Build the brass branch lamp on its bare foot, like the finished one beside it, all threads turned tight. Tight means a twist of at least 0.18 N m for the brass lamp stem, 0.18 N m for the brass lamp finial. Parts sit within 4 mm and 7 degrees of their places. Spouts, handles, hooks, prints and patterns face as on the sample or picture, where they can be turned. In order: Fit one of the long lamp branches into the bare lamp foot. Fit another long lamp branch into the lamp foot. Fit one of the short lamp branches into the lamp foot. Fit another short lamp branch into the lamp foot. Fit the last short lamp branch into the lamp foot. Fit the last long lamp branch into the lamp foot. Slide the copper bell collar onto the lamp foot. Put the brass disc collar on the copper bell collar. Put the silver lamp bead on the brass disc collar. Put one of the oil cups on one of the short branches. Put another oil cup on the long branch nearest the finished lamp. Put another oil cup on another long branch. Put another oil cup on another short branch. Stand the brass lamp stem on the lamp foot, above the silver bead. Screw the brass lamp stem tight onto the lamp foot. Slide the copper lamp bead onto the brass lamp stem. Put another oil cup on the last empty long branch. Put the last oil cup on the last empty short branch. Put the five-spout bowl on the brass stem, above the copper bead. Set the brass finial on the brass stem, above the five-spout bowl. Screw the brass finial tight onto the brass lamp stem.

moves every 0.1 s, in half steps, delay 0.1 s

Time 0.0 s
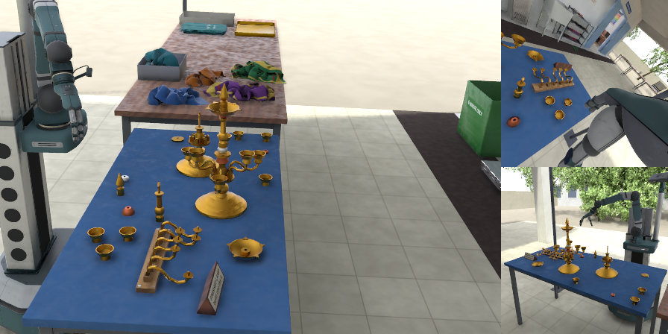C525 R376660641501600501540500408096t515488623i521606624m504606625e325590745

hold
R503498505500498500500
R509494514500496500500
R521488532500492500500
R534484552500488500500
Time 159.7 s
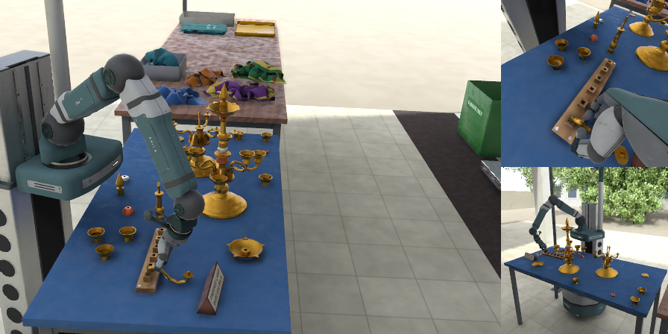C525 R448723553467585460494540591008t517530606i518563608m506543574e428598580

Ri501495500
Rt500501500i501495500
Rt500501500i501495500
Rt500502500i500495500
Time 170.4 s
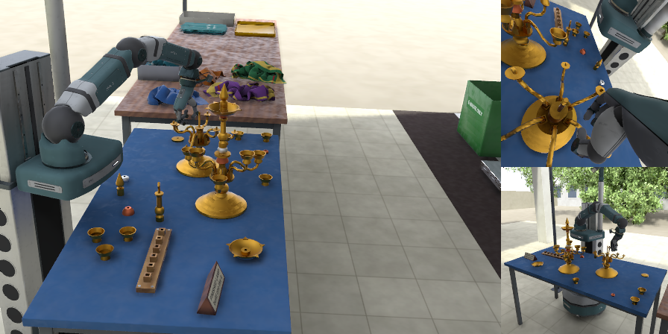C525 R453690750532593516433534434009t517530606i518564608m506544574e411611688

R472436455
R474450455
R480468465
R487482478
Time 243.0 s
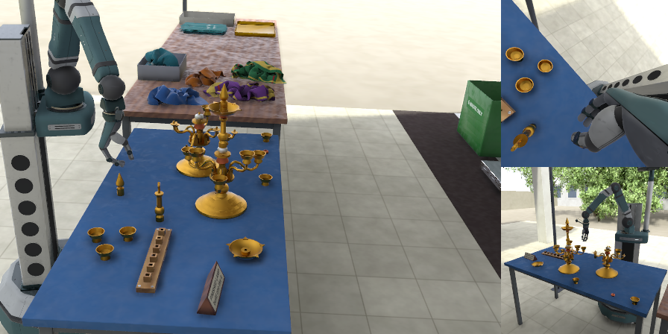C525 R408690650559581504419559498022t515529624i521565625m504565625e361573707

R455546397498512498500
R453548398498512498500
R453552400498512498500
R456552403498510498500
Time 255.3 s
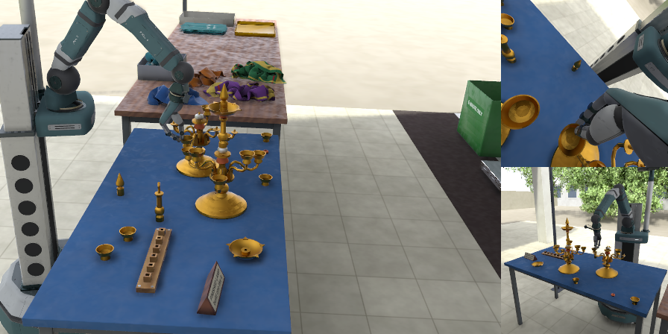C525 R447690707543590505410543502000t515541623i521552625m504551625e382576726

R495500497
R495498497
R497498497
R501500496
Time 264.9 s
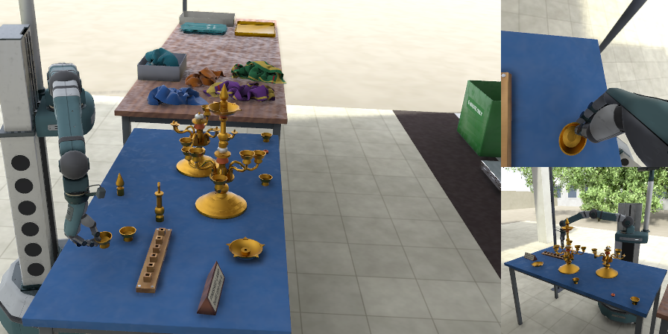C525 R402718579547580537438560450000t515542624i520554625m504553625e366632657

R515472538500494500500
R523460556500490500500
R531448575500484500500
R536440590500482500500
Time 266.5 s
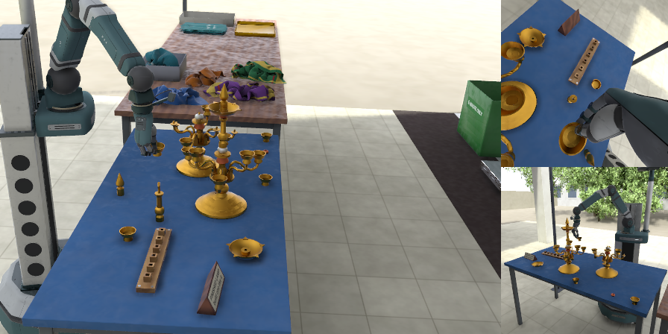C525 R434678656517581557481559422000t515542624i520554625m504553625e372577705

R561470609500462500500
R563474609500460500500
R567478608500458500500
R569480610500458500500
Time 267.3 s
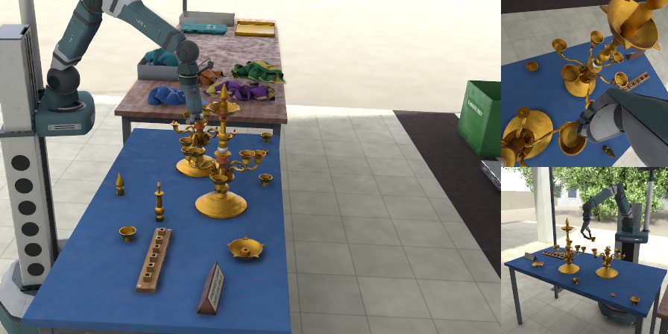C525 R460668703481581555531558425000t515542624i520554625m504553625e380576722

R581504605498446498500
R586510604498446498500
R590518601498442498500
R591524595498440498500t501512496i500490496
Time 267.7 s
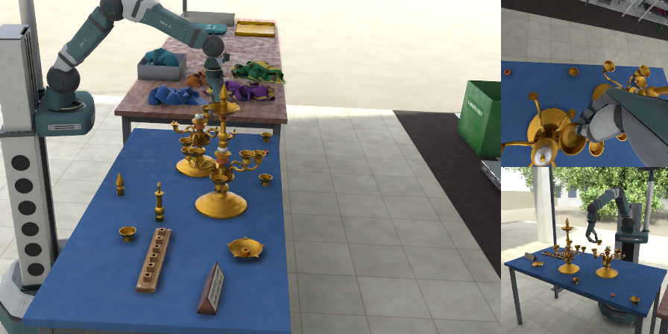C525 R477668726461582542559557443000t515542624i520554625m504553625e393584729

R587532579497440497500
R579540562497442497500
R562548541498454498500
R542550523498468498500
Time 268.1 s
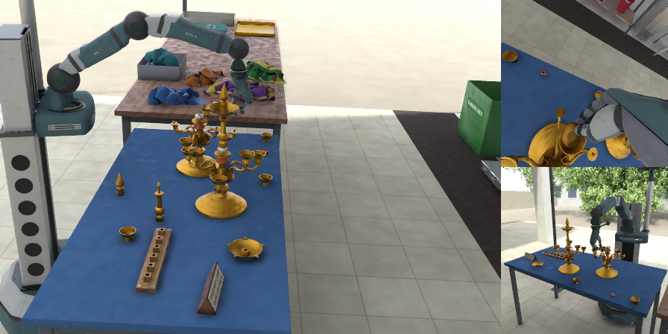C525 R495675742448583520579556474000t515542624i521554625m504553625e410602736

R523540509500482498500
R507528503
R502516500
hold
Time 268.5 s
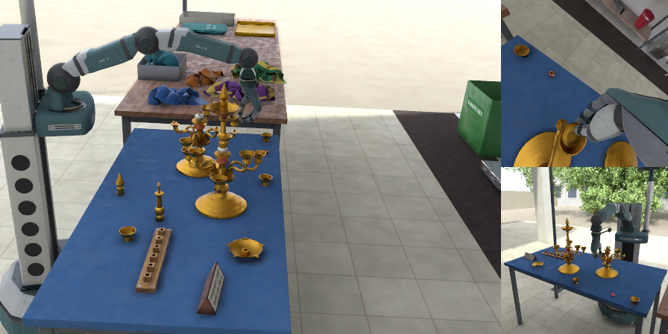C525 R501684745446583511582555486000t515542624i521554625m504553625e416613738

hold
hold
R499502506500500498500
R501508514
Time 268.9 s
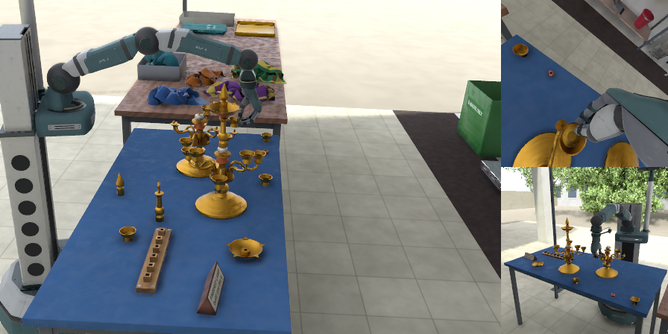C525 R501685745446584511582555486000t515542624i521554625m504553625e417613738

R501510522501500496500
R503512524
R502512516
R499514506500500498500
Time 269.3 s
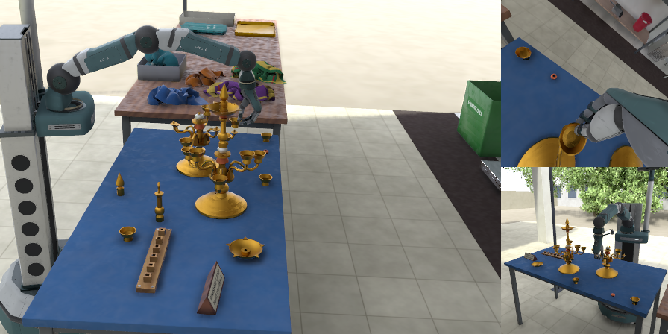C525 R501687749448585511584553486000t515542624i521554625m504553625e416612740

R498512502
R500508502
R498508500
R498504498
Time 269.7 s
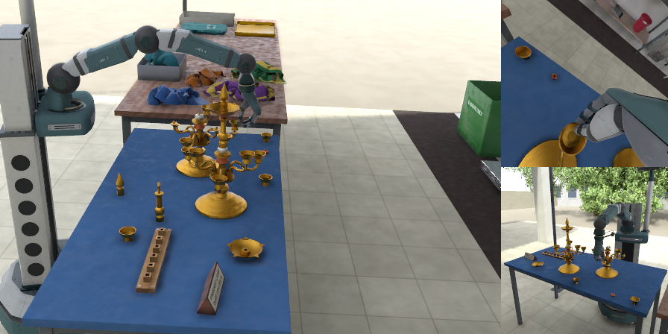C525 R501690750449585511584552486000t515542624i521554625m504553625e416612740

R499500496500500500500
R501502496
R503504497
R504502501
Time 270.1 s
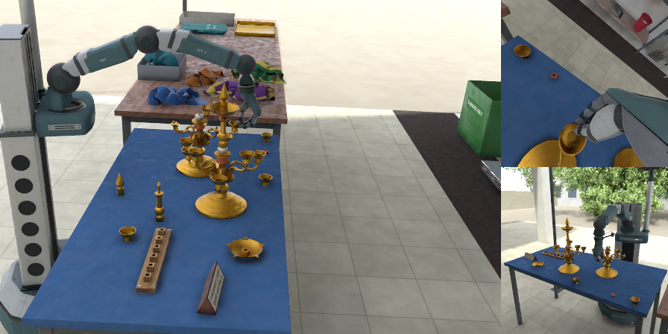C525 R501691749449585511584552486000t515542624i521554625m504553625e416612740

R500502502
hold
R496504501
R496508501t502513495
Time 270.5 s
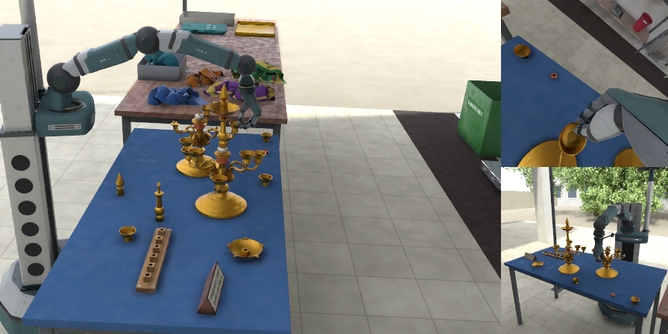C525 R501691749449585511584552486000t515542624i521554625m504553625e417613740

hold
hold
hold
Rt501506498i500495498m500498499
Rt499500500i500499500m500499500
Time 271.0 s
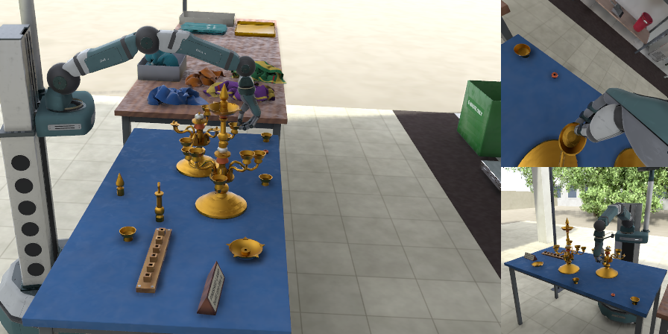C525 R501692750449585511584552486000t516542624i521554625m504553625e416612740

Rt500498500i500502500m500502500
Rt500496500i500504500m500505500
Rt500489500i500511500m500511500
Rt500489500i500511500m500510500
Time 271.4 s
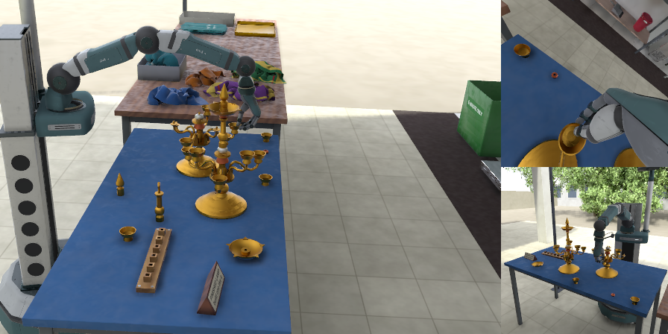C525 R501692750449585511584552486001t515540624i521556625m504555625e416612740

Rt500492500i500506500
Ri500501500m500502500
hold
hold
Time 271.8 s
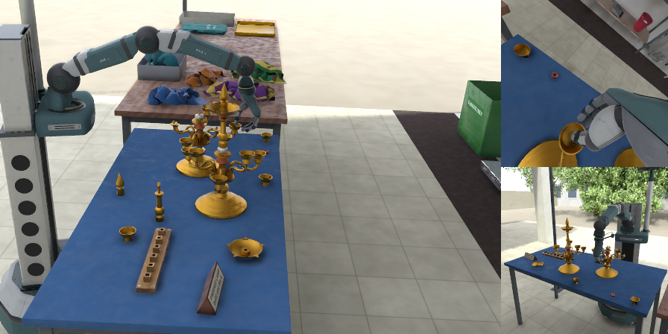C525 R501692750449585511584552486020t515529624i521565625m504564625e416612740

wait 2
R506492499
R510480498
R505464497
R496450491500502500500
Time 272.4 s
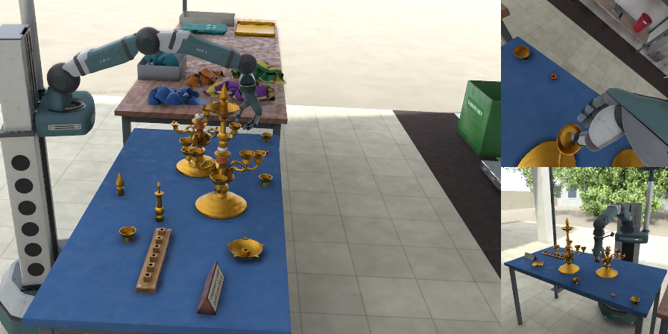C525 R502689749449585511584552486020t515529624i521565625m504564625e417613740

R465446471500510502500
R435452447500516502500t500499500i500501500m500501500
R418462426500518502500
R417470414501520504500
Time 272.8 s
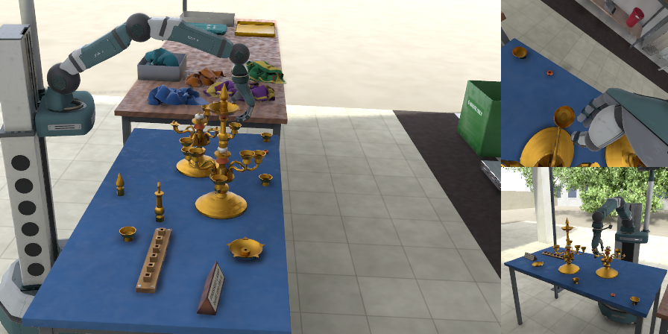C525 R493678741449585516582553479021t515529624i521565625m504565625e410601737

R420478405501518504500
R420484399500516502500
R424488396500516502500
R428492395501516504500
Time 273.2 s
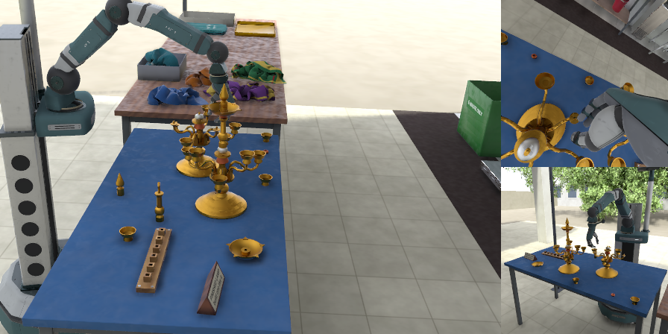C525 R475674720451584523578554468022t515529624i521565625m504565625e395586729

R431496392501516504500
R433498390500514502500
R435500390500514502500
R437502389501516504500
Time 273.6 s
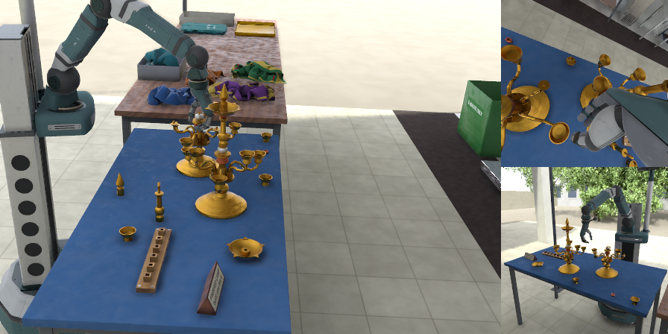C525 R459673697453583528572555459022t515529624i521565625m504565625e386580721

R438506387501514504500
R438510385500514502500
R440514386500514502500
R444516385500514502500
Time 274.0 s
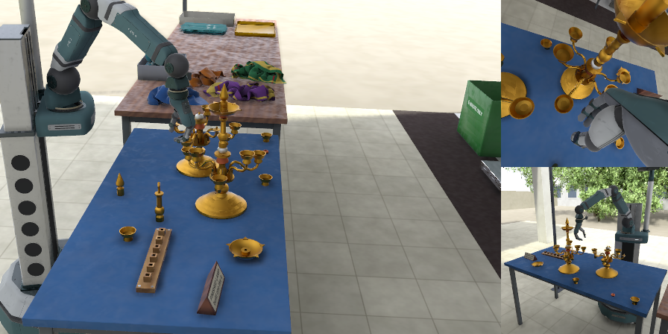C525 R445674673455582534566557451022t515529624i521565625m504565625e380579712

R448520385500516502500
R450524384500516502500
R452530386500514500500
R454536385500514500500
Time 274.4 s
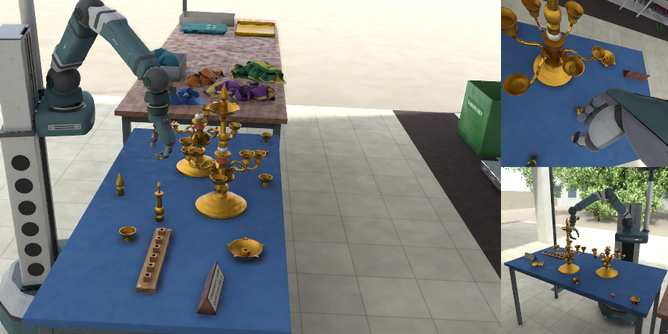C525 R434679648458581540559558444022t515529624i521565625m504565625e379583700

R458544386500516502500
R463552389500516502500
R470564394500516500500
R478574400500516500500
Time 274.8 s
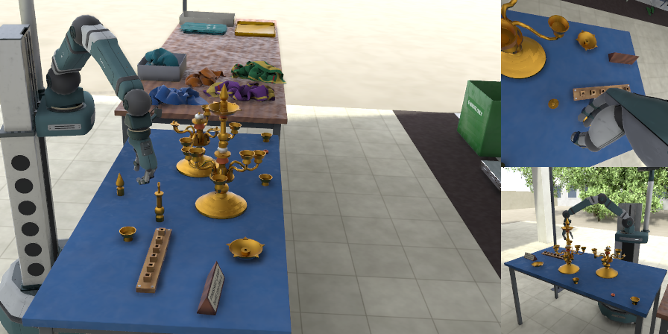C525 R425689624462580546551559438022t515529624i521565625m504565625e379595684

R486584411500514500500
R493590424500514500500
R499586447500510500500
R504574471500506500500
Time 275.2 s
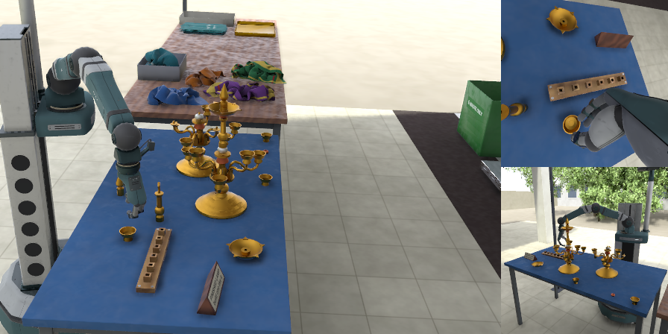C525 R422707605467580551543561433022t515529624i521566625m504565625e380616669

R503554487
R503534497
R502516502
hold
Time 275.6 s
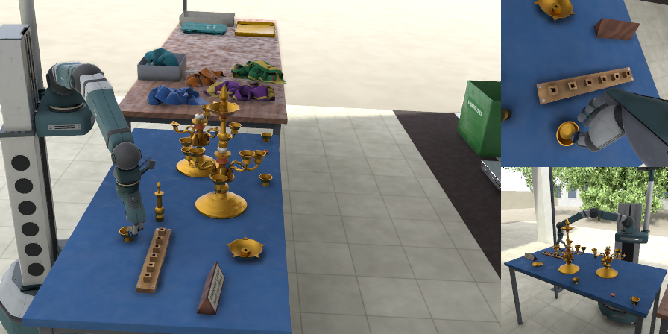C525 R422717603468579552542561432022t515529624i521566625m504565625e382628665

R500500500
hold
R500502500
R500512500
R502524500
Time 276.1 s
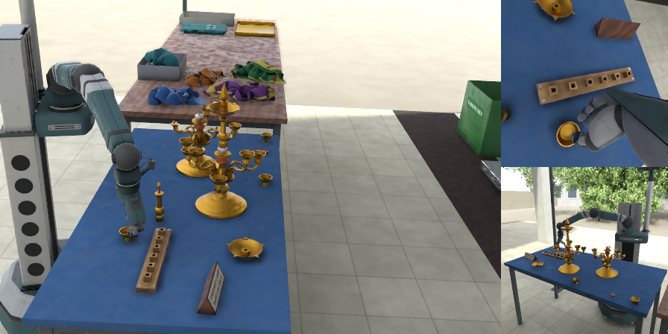C525 R422718603468580551542560432022t515529624i521566625m504565625e382628665

R502536500
R500540502
R497532505
R495520505
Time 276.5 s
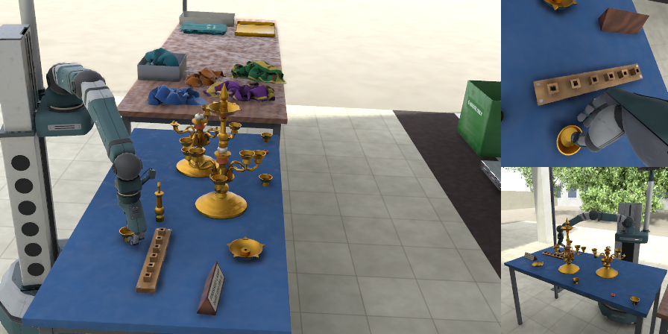C525 R423726603468579552542561432022t515529624i521566625m504565625e382633665

R497510505
hold
hold
Rt500505500i500495500m500495500
hold
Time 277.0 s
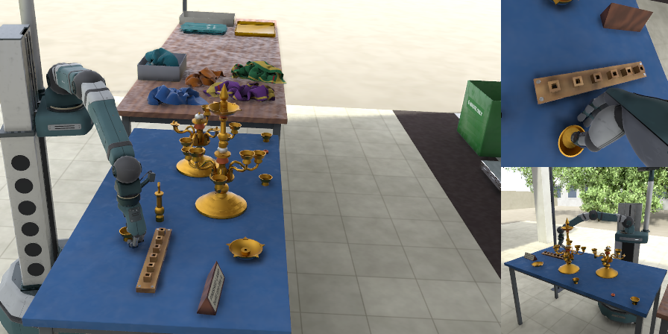C525 R422728604468580551542561432022t515529624i521566625m504565625e382633665

Rt500505500i500495500m500495500
Rt500505500i500495500m500495500
Rt500504500i500495500m500495500
Rt500505500i500495500m500495500
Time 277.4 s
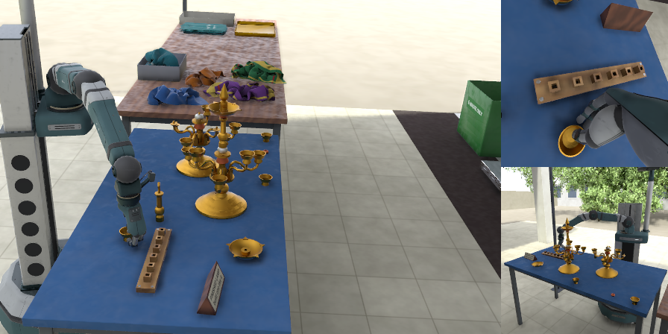C525 R422728604468580551542560432011t516534624i521560625m504559625e382633665

Rt500505500i500494500m500495500
Rt500505500i500494500m500495500
Rt500505500m500496500
R500496500t500505498i499497498m500499499
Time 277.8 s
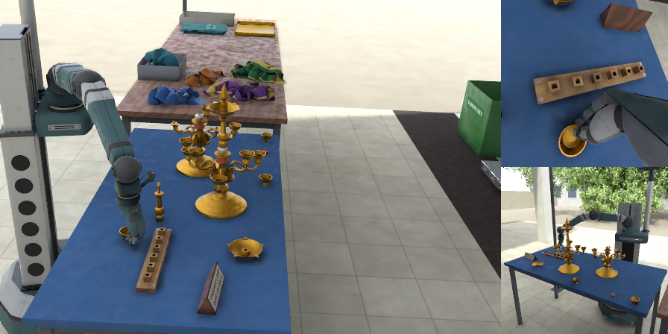C525 R422728604468580551542560432000t516538625i522554626m504554626e382633665

R500490500t501511496i499494497m500498498
R500486500t501515493i499492496m500496497
R500482500t501514494
R500472500t501514495i499490496m501494498
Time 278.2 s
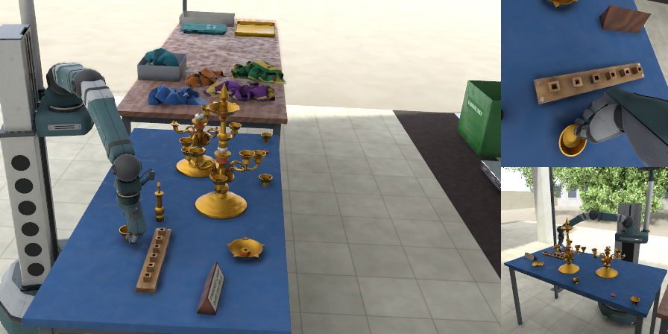C525 R422726604468580551542560432000t516540624i521553625m504553625e382632665

R498466500
R498468502
R500474500
R502484500
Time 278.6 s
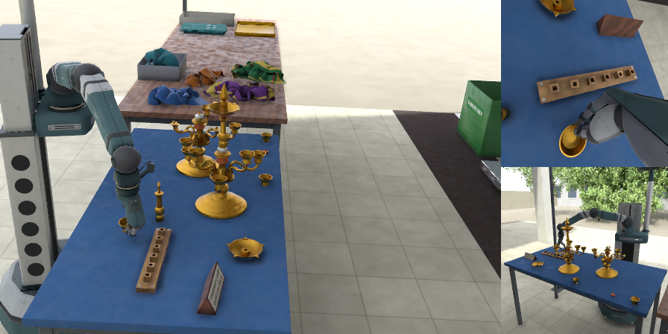C525 R422720604468580551542560432000t515540624i521552625m504553626e381627666

R500494500
hold
hold
R502492508
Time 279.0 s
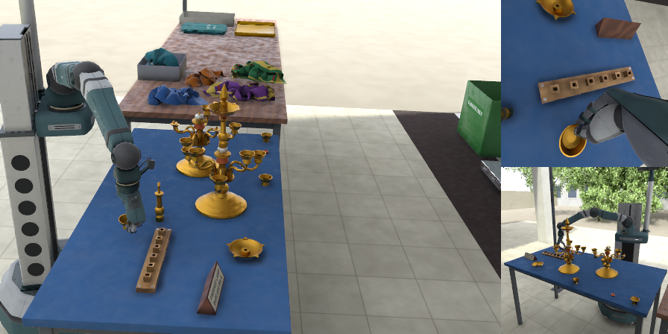C525 R422718604468580551542560432000t515540624i521552625m505553626e381626666

R504480520
R510464535500496500500
R513448548500494500500
R519430566500494500500
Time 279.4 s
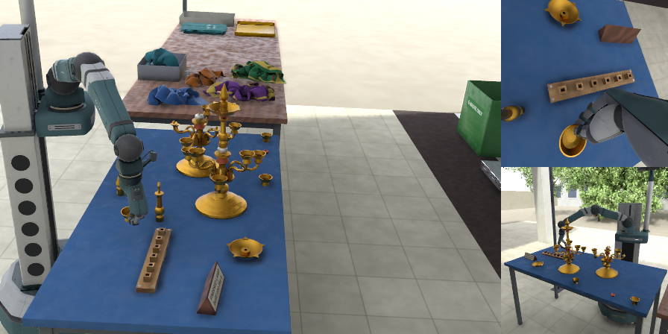C525 R423712609467580551543560433000t515540624i521552625m505553626e382620669

R524418581498492498500
R524416591500490498500
R527416592500488500500
R529420594500486500500
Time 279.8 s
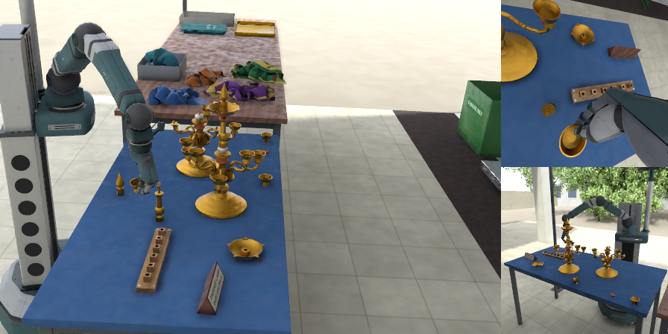C525 R429693630464581547549559436000t515540624i521552625m505553626e381596685

R530422598500486500500
R532426599500486500500
R535432601500484500500
R537436604500482500500
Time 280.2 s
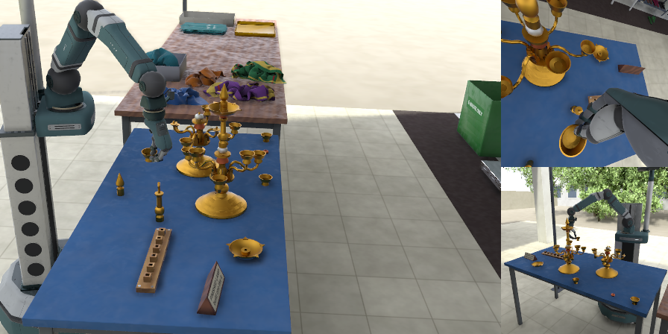C525 R435678648461582542556558440000t515540624i521552625m505553626e379585696

R540440608500482500500
R545448611500480500500
R549456610500478498500
R553462611500478498500
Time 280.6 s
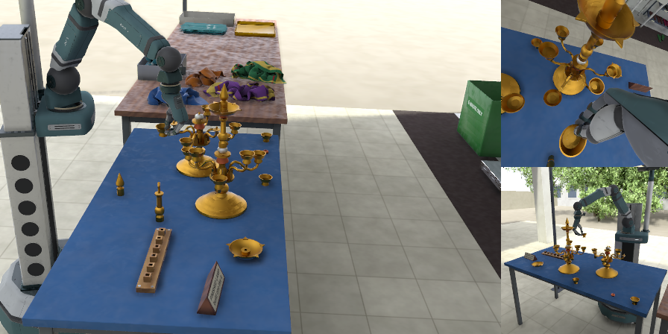C525 R444666672456582535565557449000t515540624i521552625m505553626e377577710

R560468612500476498500t502514495i499491497m500494497
R565478610500472498500
R569486610499472496500
R577496606499470496500
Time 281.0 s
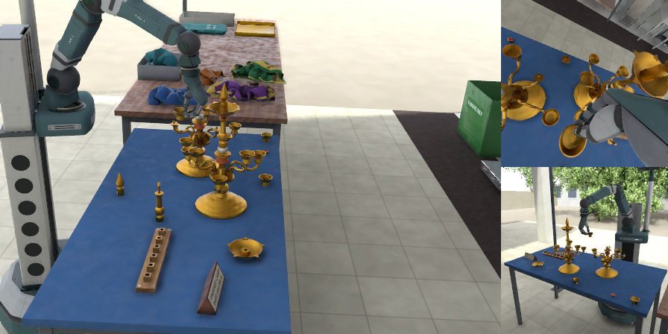C525 R457660696451584525575555463000t516540624i521552626m504552625e379576720

R584506600499468496500
R591520586499466496500
R591530570497466497500
R575540545497472497500
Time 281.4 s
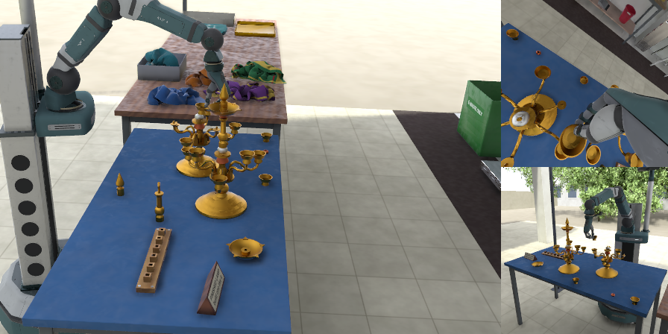C525 R475662715449585511583553482000t516540624i521552626m504552625e390581726

R556546520499480496500
R530540506499490496500
R511530502
R500514500
